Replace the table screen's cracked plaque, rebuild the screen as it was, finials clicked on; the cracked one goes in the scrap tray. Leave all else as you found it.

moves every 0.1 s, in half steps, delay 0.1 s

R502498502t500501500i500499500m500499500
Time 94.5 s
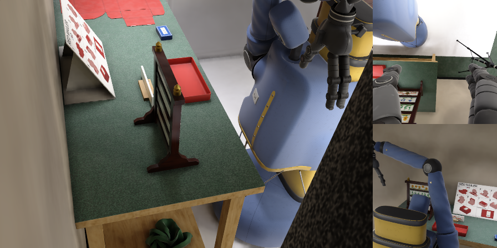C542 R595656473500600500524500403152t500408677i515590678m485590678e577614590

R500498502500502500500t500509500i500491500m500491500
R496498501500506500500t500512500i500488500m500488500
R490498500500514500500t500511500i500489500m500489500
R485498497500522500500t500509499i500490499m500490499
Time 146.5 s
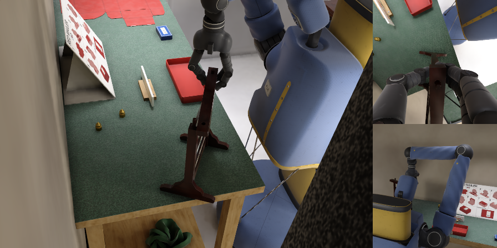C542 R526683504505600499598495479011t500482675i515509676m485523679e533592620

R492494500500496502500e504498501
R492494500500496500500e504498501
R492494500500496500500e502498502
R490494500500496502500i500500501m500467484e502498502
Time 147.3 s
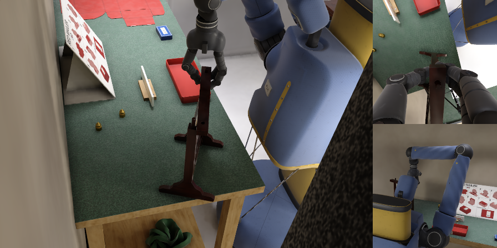C542 R521683506506600500599495487011t500482675i515509677m485523679e535591621

R492494502500498502500e504500501
R492494502500496502500e504500501
R492492500500496502500m500466483e504498501
R492492500500496500500e504496501
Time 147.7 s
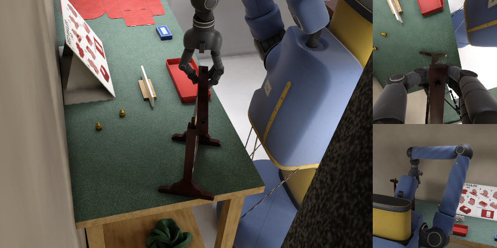C542 R519683506505600500599495490011t500482675i515509677m485523679e535591621

R492494500500496500500e502498502
R492494500500496502500e502500502
R492492500500496502500e504498499
R492492500e504498501
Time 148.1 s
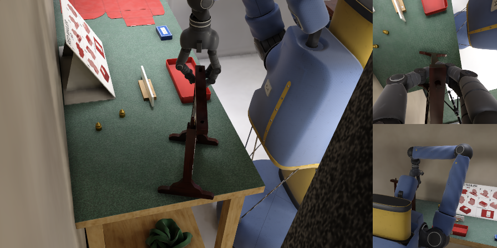C542 R517683507505600500600495494011t500482675i515509677m485523679e535591621

R492494500500496500500e502498502
R492494500500496500500i500501500e502500502
R492494500500496502500e502500502
R492494502500496502500e502498502
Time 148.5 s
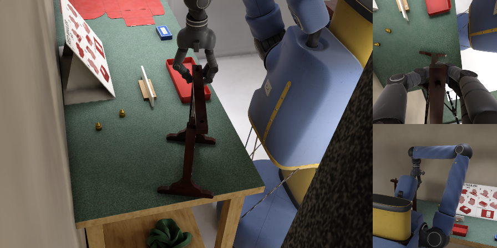C542 R514683507505600500600495499011t500482675i515509677m485523679e536591620

R492492500e502498502
R490492500500498500500e502500502
R492494500500496500500m500465482e502500502
R492494502500496500500e502498502
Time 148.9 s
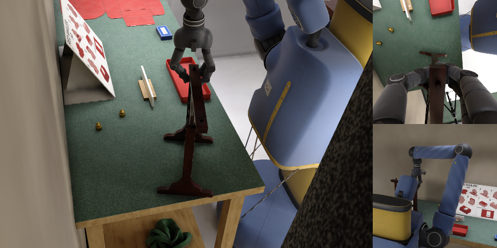C542 R512683508505600501600495502011t500482675i515509676m485523679e537590620

R492492500500496502500e502498500
R490492500500496502500e502498500
R492494500500498500500i500502501e504500501
R492494502500498500500e502500502
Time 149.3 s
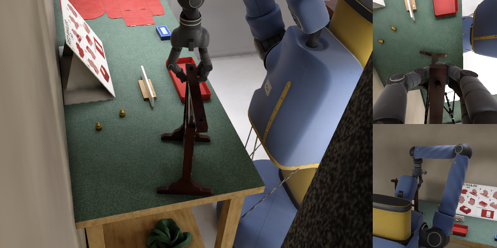C542 R509683508505600501600495506011t500482675i515509676m485523679e537590620

R492492502500496502500e502500500
R492492500500496502500e502498500
R492494500500496500500e502498502
R492494502e502498502
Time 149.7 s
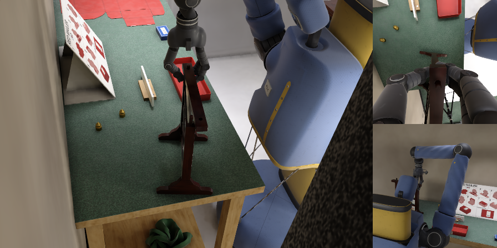C542 R507683509505600501599495510011t500482675i515510677m485523679e538590620

R492492502500498500500e502500502
R496492499e502500500
Re502500500
hold
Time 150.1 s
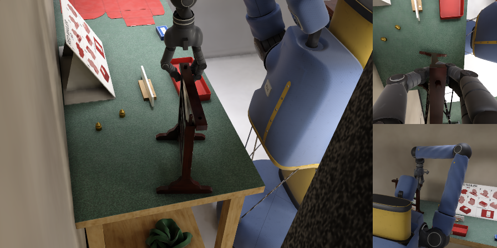C542 R505683510505600501599495512011t500482675i515510677m485523679e538590620

hold
R500492500498500502500
hold
R498492502500500500500
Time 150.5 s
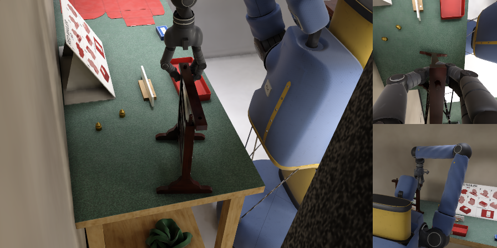C542 R505683510504600501599496513011t500482675i515510677m485523679e538590620

R495492505500498500500
R492492508500498500500
R488492511500496500500
R485490516500496500500
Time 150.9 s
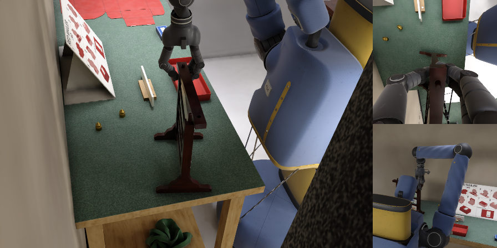C542 R503683511505600501599495515011t500482675i515510677m485523679e538590621

R482490519500494502500
R478492521500492502500
R476492522500492500500e491504512
R473488525500492500500e479510515
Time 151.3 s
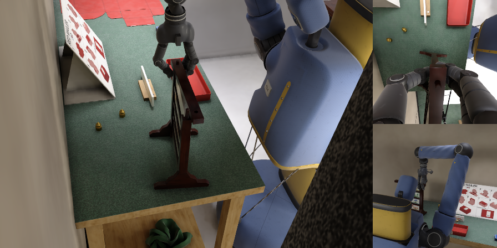C542 R498683516505600501598495521011t500482675i515510677m485523679e539589623

R469490528500492502500e487508513
R472490529500494502500e501500512
R476490528500494500500e507496513
R478490528500494500500e507496511
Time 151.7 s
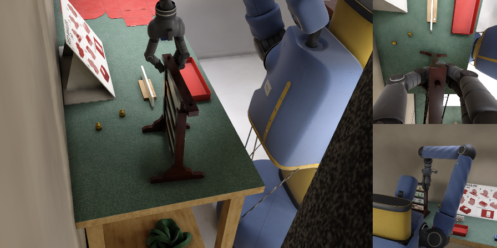C542 R491683522504600501596495527012t500482675i515510677m485523679e536591626

R478492528500496502500e507498511
R481490525500496502500e506498509
R485490522e504500509
R488490517e496502509
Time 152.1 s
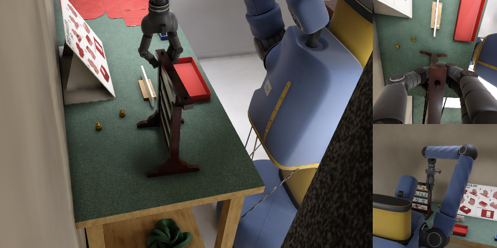C542 R486683528504600502595495532012t500482675i515510677m485523678e537590629

R491492514500500500500e490506509
R494492512e485508507
R498490509500500502500e487508505
R499490504t500522490i500499500e492504502
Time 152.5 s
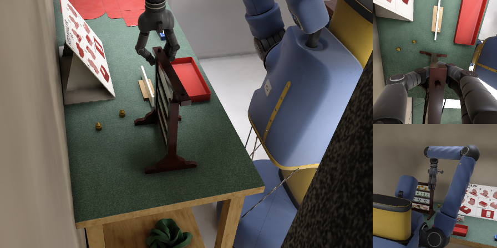C542 R484683532504600502595495532012t500482675i515510677m485523678e535592632

R500492502500500500500e498502498
Re498500498
R502494500
R502496500
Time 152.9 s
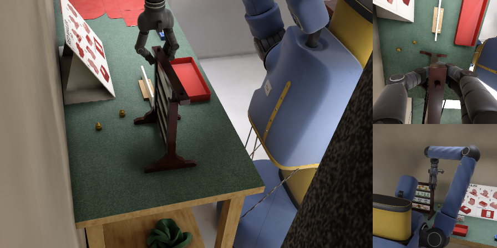C542 R484683532504600502594496533012t500482676i515510677m485523678e534592633

R502498500
Ri500501500
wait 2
R502490498
hold
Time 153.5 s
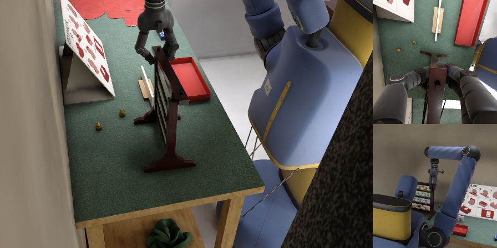C542 R483683532504600502594496533012t500482676i515510677m485522678e534592633

R504492499
R504492499
hold
hold
